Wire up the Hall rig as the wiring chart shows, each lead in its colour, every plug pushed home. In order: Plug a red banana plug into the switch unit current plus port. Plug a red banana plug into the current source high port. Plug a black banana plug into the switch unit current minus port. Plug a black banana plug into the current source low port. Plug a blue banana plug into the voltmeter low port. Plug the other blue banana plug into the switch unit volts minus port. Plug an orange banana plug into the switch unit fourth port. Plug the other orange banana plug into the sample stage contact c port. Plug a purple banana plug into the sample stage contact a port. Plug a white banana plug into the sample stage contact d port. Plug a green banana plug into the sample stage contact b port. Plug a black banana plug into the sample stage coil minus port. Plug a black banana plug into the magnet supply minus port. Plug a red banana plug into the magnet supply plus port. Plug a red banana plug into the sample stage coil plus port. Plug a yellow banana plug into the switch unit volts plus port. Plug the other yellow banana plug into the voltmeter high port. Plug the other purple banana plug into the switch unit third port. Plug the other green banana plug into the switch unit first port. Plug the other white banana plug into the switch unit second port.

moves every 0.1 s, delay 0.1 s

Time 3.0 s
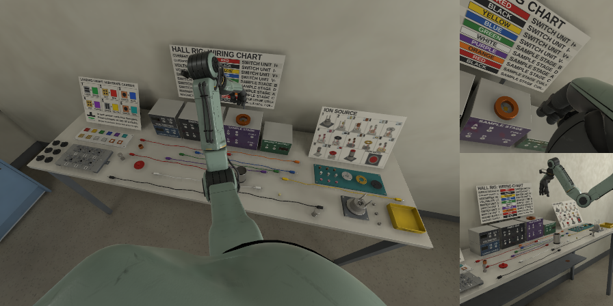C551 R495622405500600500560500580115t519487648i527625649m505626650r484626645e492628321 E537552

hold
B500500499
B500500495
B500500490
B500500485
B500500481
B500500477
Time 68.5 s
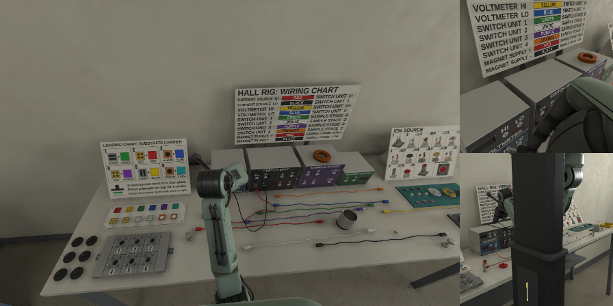C542 R496640373474587543587502550000t520542649i522568650m508554576r487552568e500658278 E586542

R517516518500518499500
R517531516500517500500
R516542514501515500500
R514548511501513499500
R512551508500510499500
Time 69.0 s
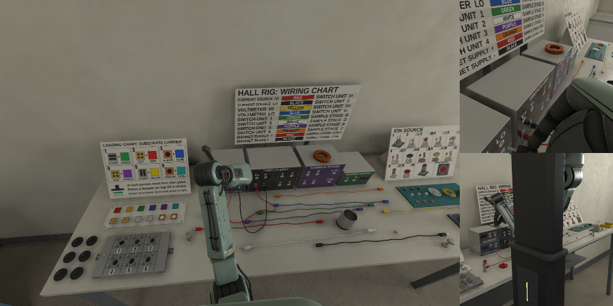C542 R505652382487587548597502523000t520542649i522568650m508554576r487552568e500658278 E586542

R510552507500508500500
R509553508500507500500
R508553509500506500500
R506550509500504500500
R503543510501502500500
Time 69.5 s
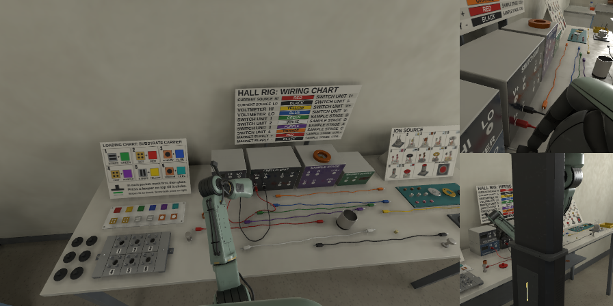C542 R511680387495587549600501507000t520542649i522568650m508554576r487552568e502660274 E586542

R501534510501501500500
R500523508
R499513505
R499505502
Rt503514496i502487496r499500499
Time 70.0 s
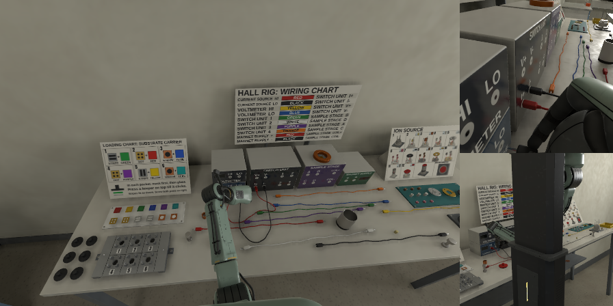C542 R512696392497586550600501505000t520542649i522568650m508554576r487552568e502660275 E586542

Rt503509498i501492498m500500499
hold
Rt501508498
hold
R500500500
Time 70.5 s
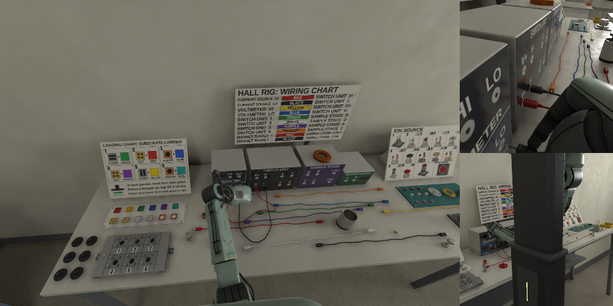C542 R512696392497586550600501505000t522542649i521569651m508554575r486552567e502660275 E586542

R499500502
R498500504
R499500505
R500500505
R500500505
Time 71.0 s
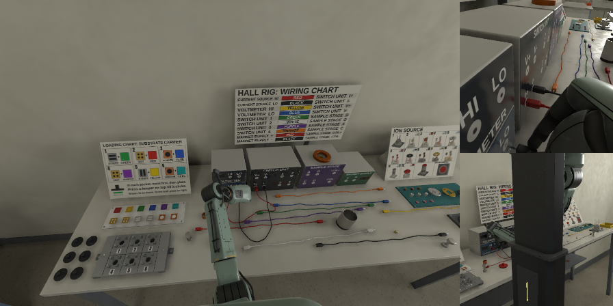C542 R511696393497586550600501505000t522542649i521569651m508554575r486552567e501659276 E586542

R500500504
hold
hold
R501500501500497500500t501510497i502489496
R502500501499494500500t502515495i503484494m500500501r500500501
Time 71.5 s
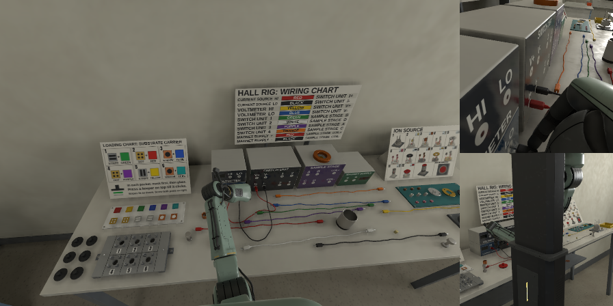C542 R511696395497586550600501505000t521542649i521569651m508554575r486552567e501658278 E586542

R502500503t501517494i503482493
R500500505i503481493
R498501506t502521492i504478491
R498501506t503525491i505474489
R498500506t504528489i506471487
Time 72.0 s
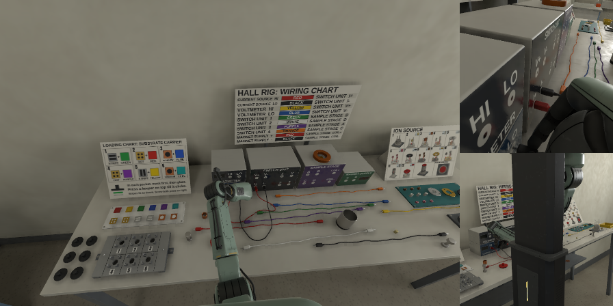C542 R512696397494587549599501510000t521543649i522569650m508554576r486552568e502658278 E586542

R498500507t505532486i507467484
R497501507t505535484i507464481
R496501508501499500500t506536483i508462480
R497501507
R497501507i508463480
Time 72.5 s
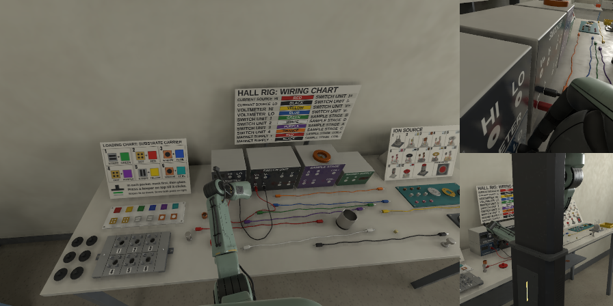C542 R511696398494587549599501510000t521544648i522569650m508554576r486552568e501657280 E586542

hold
hold
R498501503t504527489i506471487
R499500500500500500500t502509497i502490497
R499500500t499500500i500501500
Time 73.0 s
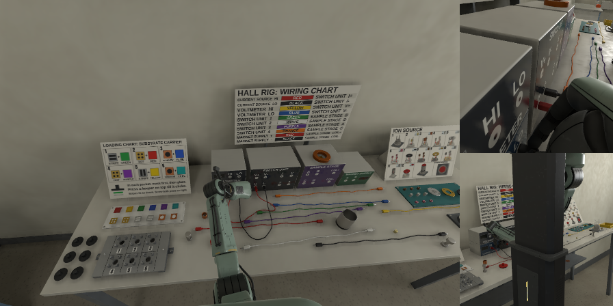C542 R511696398494587549599501510000t521544648i521569650m508554576r486552568e501657280 E586542

R499499500t500499500
R501489495t500499500
R503478490i500499500
R506469485500498500500t500497500i500502500m500500501r500499501
R510466482500495500500t499494500i499506499m500498504r500498505
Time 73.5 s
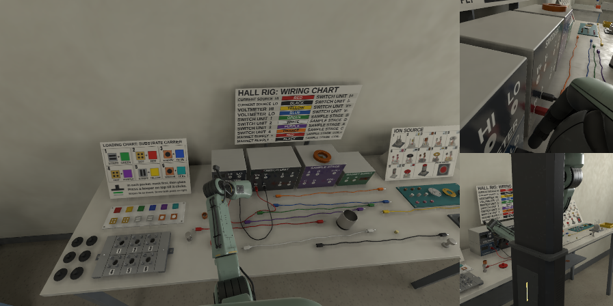C542 R512691396494587549599501510001t521542648i521571651m508554576r486552568e502658277 E586542

R516473484500491500500t499494500m500499509r501499506
R521484488499488500500m500500506r501499507
R525493491499485500500m500500503r500499506
R527498494500483500500m500500503r500499505
R527502495501482500500r500499503
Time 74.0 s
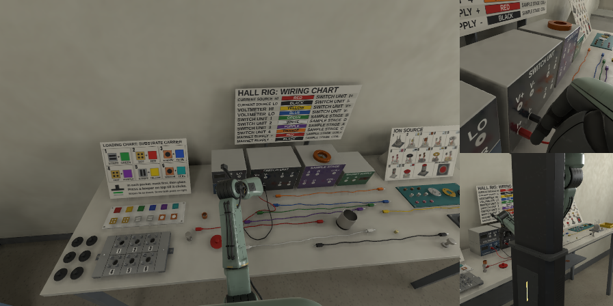C542 R520679388485587547596501529010t520536648i521577650m508553584r487549576e508663269 E586542

R525503496501482501500m499500503
R524502497500482501500m499500503
R525502498500482500500
R524503498501482500500m500500502
R524503497501483500500
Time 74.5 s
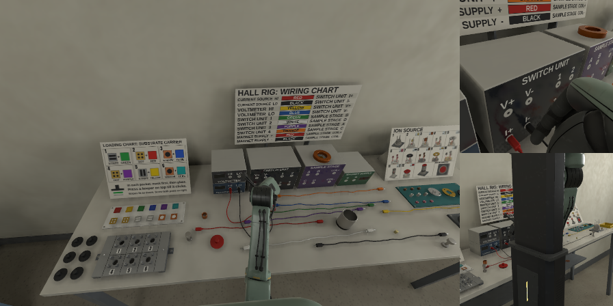C542 R534681386469587539580502560010t520536648i521577650m508552588r487548579e517665264 E586542

R524502497500483500500
R523502498500482500500
R523502498500482500500
R524502498500482500500
R524502498500482500500
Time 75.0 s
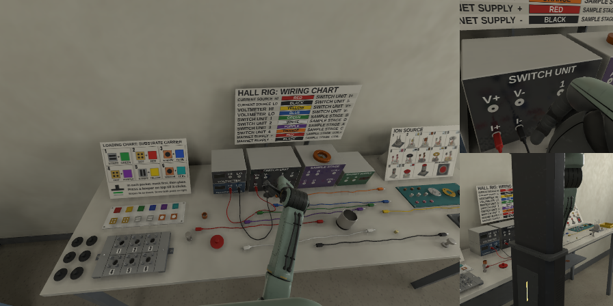C542 R546682384458587527556501583010t520536648i521577650m508552589r487548579e526663267 E586542

R524502498500483500500
R525502498500483500500
R525502498500482500500
R525503498500482500500
R526505497500483500500
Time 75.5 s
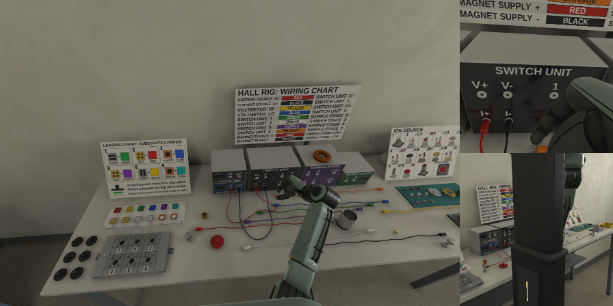C542 R559683383451587511524501597010t520536648i521577650m508552589r487548579e539656275 E586542

R524511497500484500500
R520517498500487500500
R513522499500492500500
R507522499500496500500
R502514499
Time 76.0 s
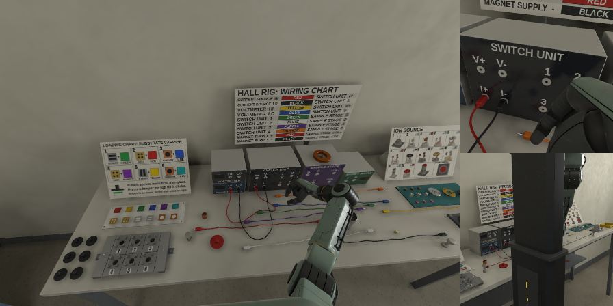C542 R570691381450586498498501600010t520536648i521577650m508552589r487548579e552646284 E586542

hold
hold
hold
R491505503
R483511506
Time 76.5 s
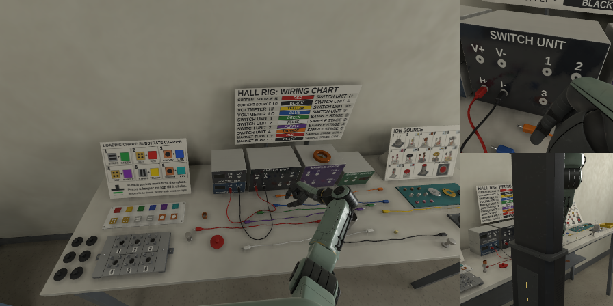C542 R571694381450586497497501600010t520536648i521577650m508552589r487548579e553645284 E586542

R479516507
R480517507
R485518504
R492516501
R496512500
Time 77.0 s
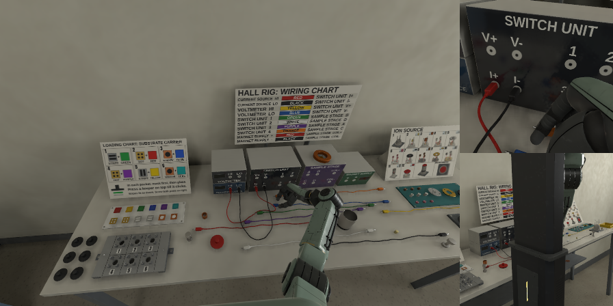C542 R561703384450586497496502600010t520536648i521577650m508552589r487548579e548647284 E586542

R498508500
R499504500500500499500
Rt500505499i501496499
Rt500512497i502489497m500500497r500500497
Rt501519495i503483495m500500496r500500496
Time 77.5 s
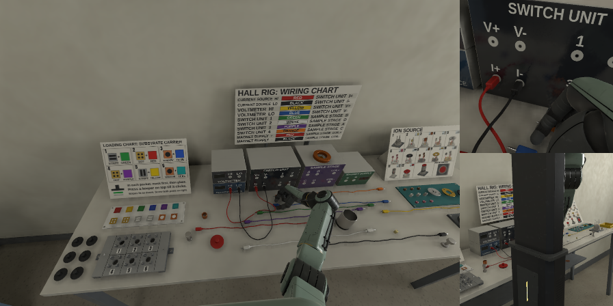C542 R560706384450587497496502600007t521537648i521575649m508552589r487548579e547647285 E586542

Rt499512496i501490497m500500496
Rt499511497i501491497m500500496r500500497
R500501499t499511497i501490497m500500496r500500497
R501494500m500500496r500500497
R501485500500501500500t500512496i502488496m500500496r500501497
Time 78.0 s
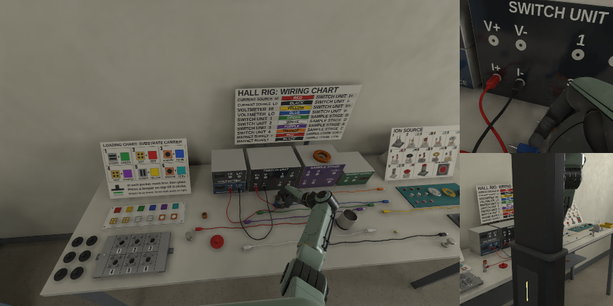C542 R560706384450587497496502600000t521543647i522570648m508552583r487548574e547647285 E586542

R498472501501504500500t501510497i502490497m500500496r500501497
R492462501501506500500t501504499i501495499m500500496r500501497
R485458501500509500500t501506498i501493498m500501497r500501497
R481459502499511501500t501508498i501491497r500501498
R477460503499512501500t501510497i501490496m500501499r500502499
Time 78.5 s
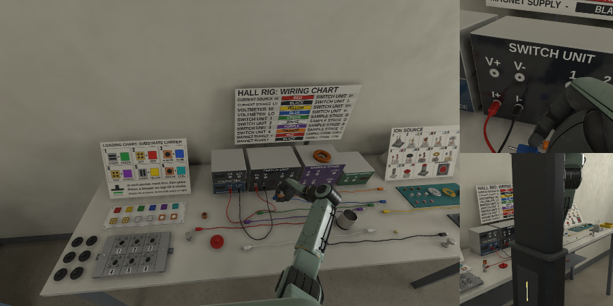C542 R556688385451587503508501600000t521543647i522570649m508553576r487550568e541653280 E586542

R473460503500515500500t501512496i502488496r500502499
R471462502500517500500t501513496i502488496
R470466501500517501500
R471472501500518501500t502513496i502487496
R474479501500518500500
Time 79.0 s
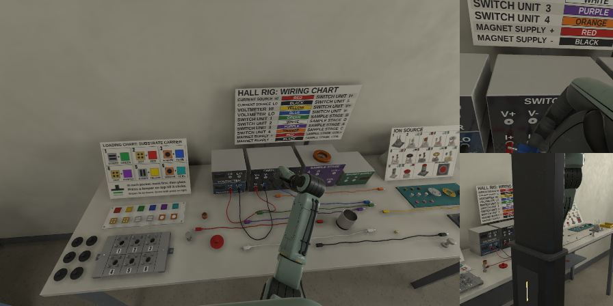C542 R543669387453587517535501594000t520543647i522570649m508554576r487552567e532658276 E586542

R476485500500518500500
R477489499500518501500
R478492499500518500500
R480495498500518500500
R481499498500518500500
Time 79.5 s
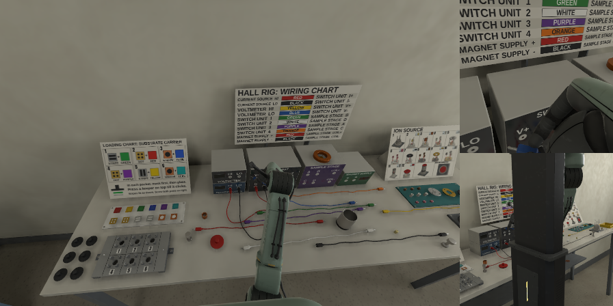C542 R529661387463587534568501573000t521543647i522570649m508554576r487552567e518661272 E586542

R482501498500518500500
R483503497499518500500
R483504496499519500500
R484505495500519500500
R485506494500518500500
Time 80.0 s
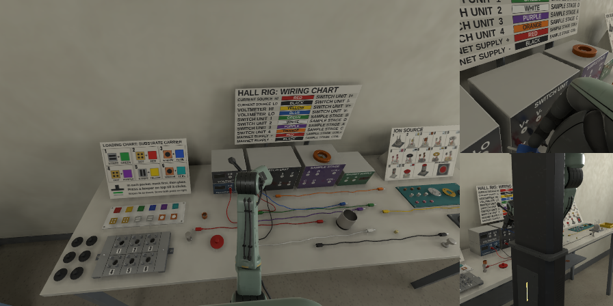C542 R521662386475586544588501548000t521543647i522570649m508554576r487552567e511662272 E586542

R485506493499518500500
R486507493499518500500
R488510495499517500500
R491513499499514500500
R493516507500510500500
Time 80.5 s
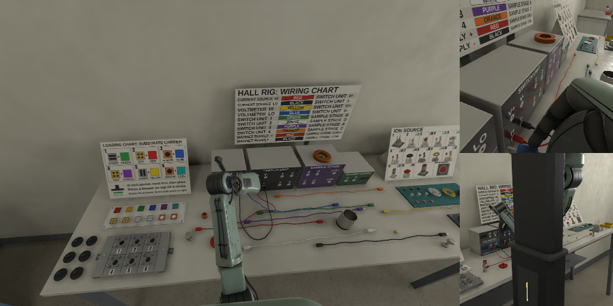C542 R514665383491586550599501515000t521543647i522570649m508554576r487552567e503661273 E586542

R495520517500506500500t502508498i501491497
R497517522t502504500i501495499m500501500
R498510519t502505499
R499503512500500500500t501508498i501493498
R499500504t501509497i501490497
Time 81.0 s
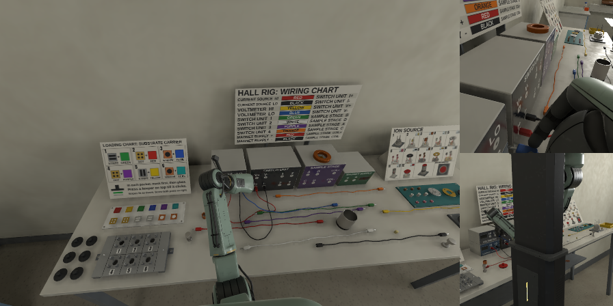C542 R512674391497587550600501505001t521542648i522570649m508554575r487552567e501658279 E586542

Rt501507498i501492497
Rt501504499i501495498
hold
hold
R500500502t501506499
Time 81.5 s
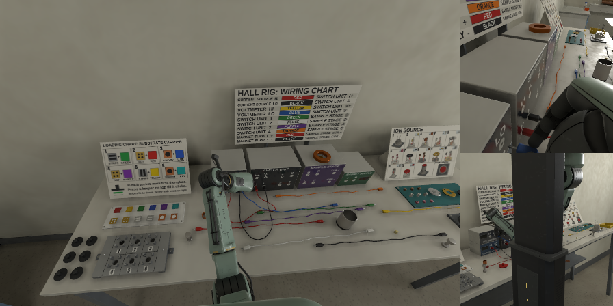C542 R512674392497586550600501504001t521542648i522570649m508554576r487552567e500657280 E586542

R500500504
R500499505
R500499505
R500500505
R500500504
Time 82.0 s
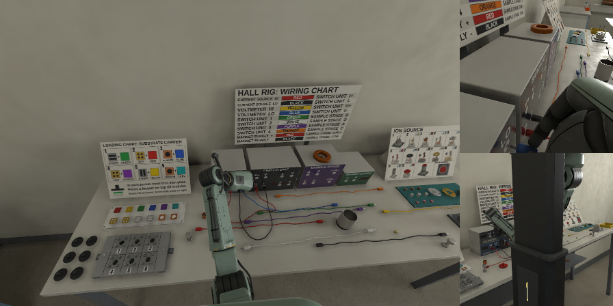C542 R512674394497586550600501504001t521542649i522570649m508554576r487552567e500656281 E586542

R500500502
hold
Rt502508498i501492498
R500500501t502510497i501490497
Rt503514495i502486495m500499501r500499501
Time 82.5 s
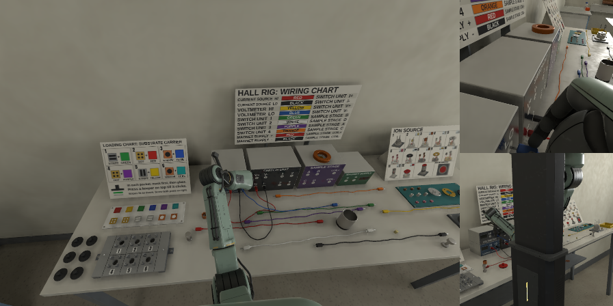C542 R512674395497586550600501504001t521543649i522570649m508554576r487552567e500656282 E586542

R499500503499501500500t504524490i504476490
R499500505499502500500t506534484i507466483
R498500507
R498500507i507466483r500500499
R498500506500500500500t506533484m500501499
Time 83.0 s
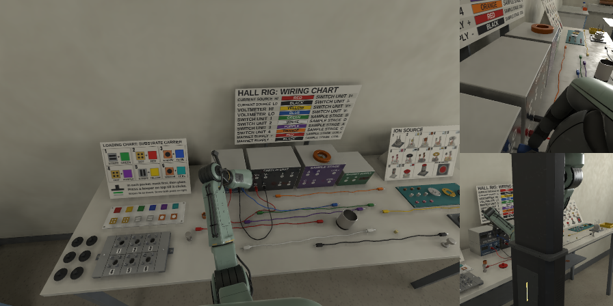C542 R511674397498587549600501503000t520545648i522570649m508553576r487551568e499654285 E586542

R498501507
R498502508
R497502508
R497501508
R497501508
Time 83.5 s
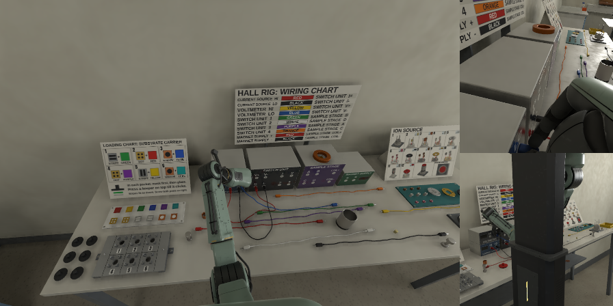C542 R511674398498587549600501502000t520545647i522570649m508554575r487551567e499653287 E586542

hold
hold
R499501504t506525490i505473488
R499500500500500500500t502508497i501490497
Rt500499500i499500500
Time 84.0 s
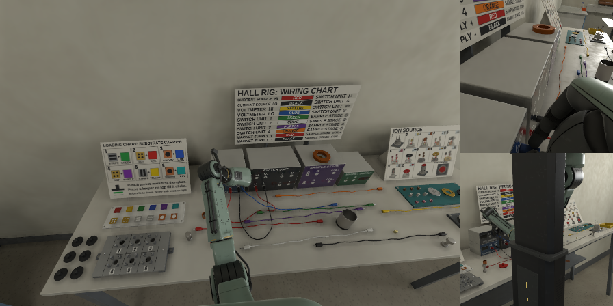C542 R511674399498587549600501502000t519545647i522570649m508554575r487551567e499653287 E586542

R500499500i500501500
R502489494
R505480488499499500500t500500499i500500499
R514480484497496500500t500496500i499503500m500499502r500499502
R524486483495492499500t500493501i499505501m500500502r500498506
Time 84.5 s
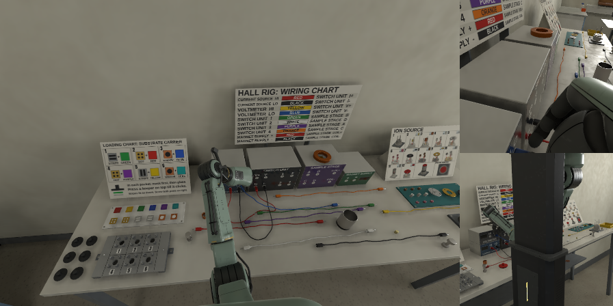C542 R512668395498588548600501503001t519544647i521572649m508554576r487551567e501654285 E586542

R534494487492489499500m500500506r500499506
R540502492490486498500t500496501m500497507r500499507
R541506497489485497500m500499509r500499506
R539507499490485497500m500501505r500499505
R538507499490485497500m499501504
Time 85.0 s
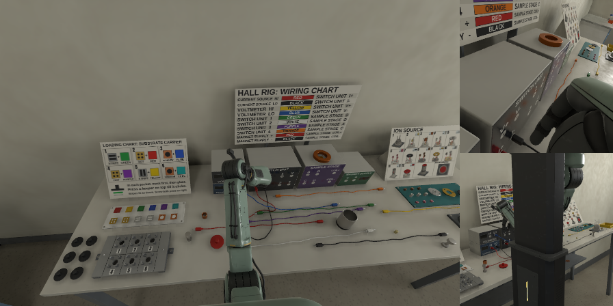C542 R529667389492594533597500524009t519537648i521577650m508552584r487549577e509656283 E586542

R537507499490485496500
R536507500491485495500m500500502
R535508500492486494500m500500502
R533507500492486494500
R532507500492485493500
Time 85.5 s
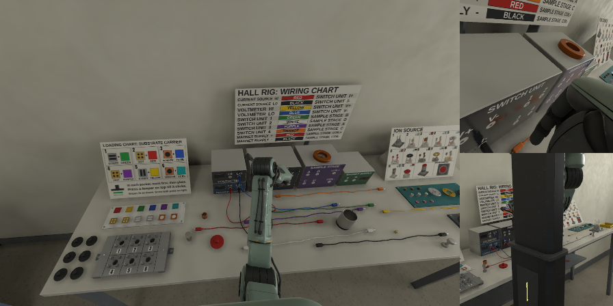C542 R550672388493599513586500551009t519536648i521577650m508553589r487548579e519654285 E586542

R533506500492485493500
R532506500492485493500
R532507500493485492500
R532507499494485491500
R532506499495486491500
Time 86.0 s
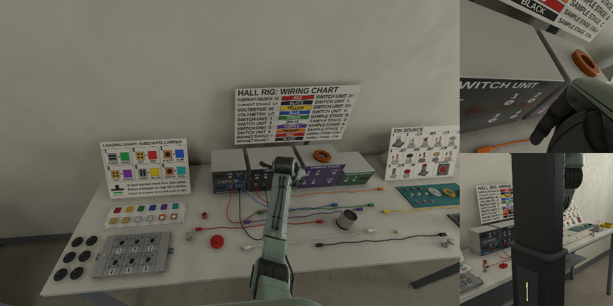C542 R568676387505600496568500574009t519536648i521577650m508553590r487548579e527651288 E586542

R531506499495486491500
R531506498495485490500
R532506498496485490500
R532506499496485490500
R533505498497486490500
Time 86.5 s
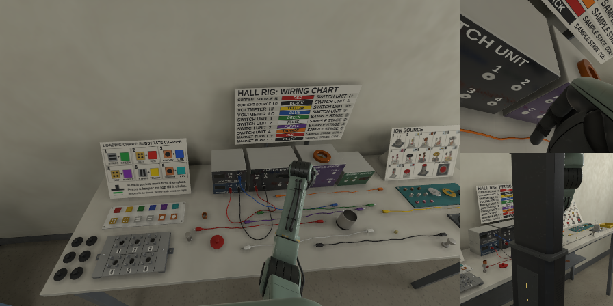C542 R587679387524596490544498590009t519536648i521577650m508553590r487548579e534650287 E586542

R534504497498486490500
R534505497498485489500
R534505497498485489500
R536505497499485489500
R537506497500485489500
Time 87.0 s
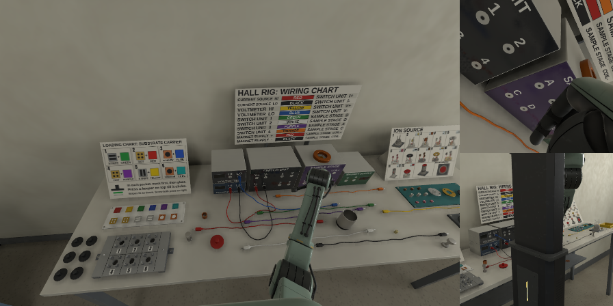C542 R606682386545589494517498599009t519536648i521577650m508553590r487548579e540650285 E586542

R537509496501486490500
R537514496501486490500
R534519497501487490500
R524523498502491493500
R512523498501495497500
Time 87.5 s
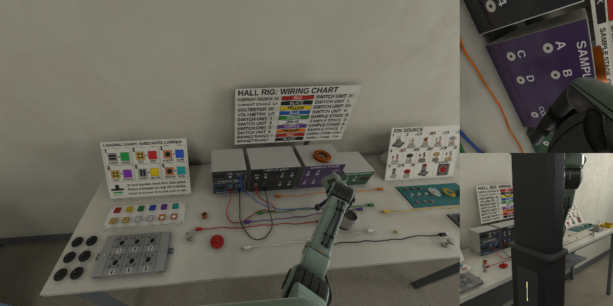C542 R627688385561578508490498599009t519536648i521577650m508553590r487548579e548649281 E586542

R504515499
R500505500
hold
hold
R501510500501500500500
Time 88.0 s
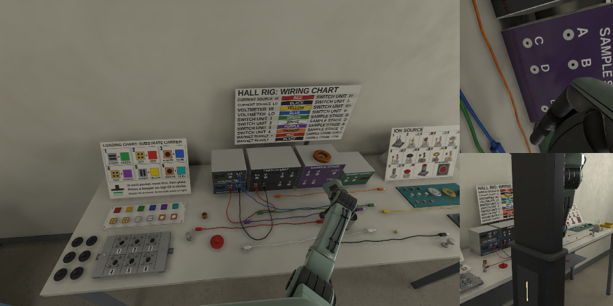C542 R631694384563577512485497599009t519536648i521577650m508553590r487548579e550649280 E586542

R503519500
R503521499
R501517500
R500514499
R500509500
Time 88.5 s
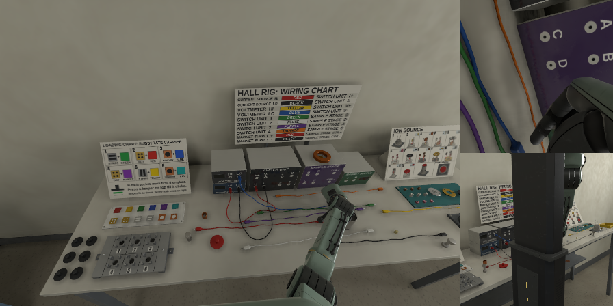C542 R631703384563577512485496599009t519536648i521577650m508553590r487548579e551648280 E586542

R499504505
R498501511
R498499513
R497500513
R497499513
